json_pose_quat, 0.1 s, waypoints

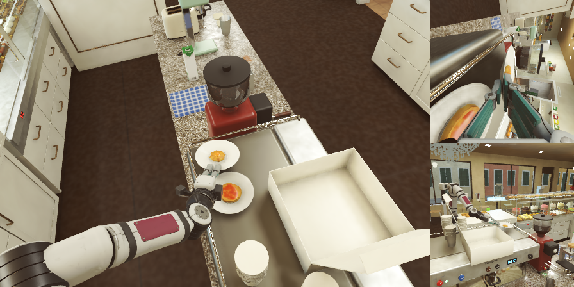R 478 -514 55, 82 -36 -44, 41 -18 90, 3. Camera -39 -464 827, 62 -8 -78, -25 -96 -10
{"arm": {"position": [0.478, -0.514, 0.055], "rotation": [0.442, 0.712, 0.463, 0.287], "gripper": 0.003}}

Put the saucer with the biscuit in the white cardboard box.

{"arm": {"position": [0.481, -0.565, 0.115], "rotation": [0.486, 0.719, 0.398, 0.297], "gripper": 0.000}}
